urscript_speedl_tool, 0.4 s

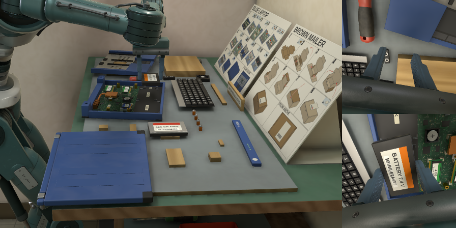R -52 413 1352, 0 100 0, -99 0 -10, 55. L -53 383 1605, 0 100 0, 4 0 100, 44. Base. Camera 506, 1 37 93, 100 -3 0

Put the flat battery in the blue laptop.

speedl(in_tool([-0.066, 0.008, 0.083, -0.01, 0.00, 0.24]), a=5) # right
rq_move(155) # right
speedl(in_tool([0.000, 0.000, 0.000, 0.00, 0.00, 0.00]), a=5) # left
rq_move(154) # left
set_base([0.000, 0.000, 0.000])
